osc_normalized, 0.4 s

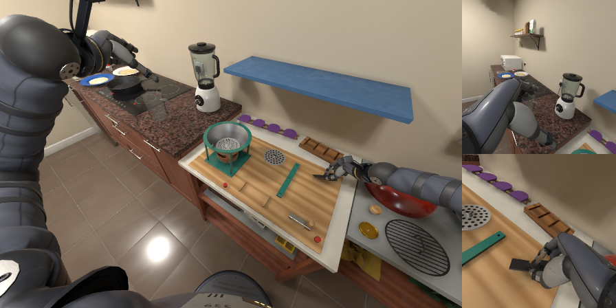R 604 -350 913, 6 32 -95, 98 -17 0, 7, tips 15 31 124, 17 61 125, 6 44 63, -10 42 56, -22 41 52. L 537 318 1350, 72 -28 -63, -59 -73 -34, 96, tips 15 12 123, 21 -106 124, 4 -106 125, -13 -107 122, -28 -104 102. Base. Camera 129 13 1483, 68 11 -73, 17 -99 0

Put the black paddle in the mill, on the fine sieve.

[0.032, 0.326, 0.307, 0.000, 0.000, 0.000, 1.00, 0.000, 0.000, 0.000, 0.000, 0.000, 0.000, 0.000, 0.007, -0.005, 0.000, 0.000, 0.000, -0.002, 0.006, -0.004, 0.000, 0.000, 0.000, 0.000, 0.000, 0.000, -1.00, 0.000, 0.000, 0.000, 0.000, 0.000, 0.000, 0.000, 0.000, 0.000, 0.000, 0.000, 0.000, 0.000, 0.000, 0.000, 0.000, 0.000, 0.000]
